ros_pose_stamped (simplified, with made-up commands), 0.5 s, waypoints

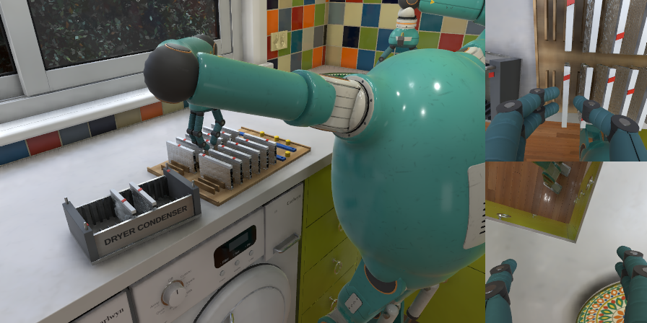R 311 -348 201, 1 1 -100, 84 54 1, 126, tips 0 -75 146, 12 74 147, -12 74 147. L 325 371 128, 0 1 -100, 28 -96 -1, 18, tips 0 18 146, 12 -17 147, -12 -17 147. Base. Camera -514 767 525, 77 -46 -45, -52 -85 -3
right_pose: {position: {x: 0.3113, y: -0.3478, z: 0.2011}, orientation: {x: 0.479, y: 0.878, z: 0.005, w: 0.002}}
right_gripper: {position: 0.1261}
right_thumb: {thumb_x: 0.0000, thumb_y: -0.0749, thumb_z: 0.1456}
right_index: {index_x: 0.0115, index_y: 0.0736, index_z: 0.1467}
right_middle: {middle_x: -0.0115, middle_y: 0.0737, middle_z: 0.1467}
left_pose: {position: {x: 0.3249, y: 0.3715, z: 0.1284}, orientation: {x: -0.990, y: -0.139, z: 0.000, w: 0.003}}
left_gripper: {position: 0.0175}
left_thumb: {thumb_x: 0.0000, thumb_y: 0.0180, thumb_z: 0.1458}
left_index: {index_x: 0.0115, index_y: -0.0167, index_z: 0.1468}
left_middle: {middle_x: -0.0115, middle_y: -0.0166, middle_z: 0.1472}
base: {forward: 0.0000, left: 0.0000, turn_left: 0.000}

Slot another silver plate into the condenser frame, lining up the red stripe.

right_pose: {position: {x: 0.3111, y: -0.3478, z: 0.2011}, orientation: {x: 0.479, y: 0.878, z: 0.005, w: 0.002}}
left_pose: {position: {x: 0.3244, y: 0.3725, z: 0.0972}, orientation: {x: -0.991, y: -0.137, z: -0.001, w: 0.001}}
left_gripper: {position: 0.0177}
left_thumb: {thumb_x: 0.0000, thumb_y: 0.0181, thumb_z: 0.1458}
left_index: {index_x: 0.0115, index_y: -0.0168, index_z: 0.1468}
left_middle: {middle_x: -0.0115, middle_y: -0.0162, middle_z: 0.1471}
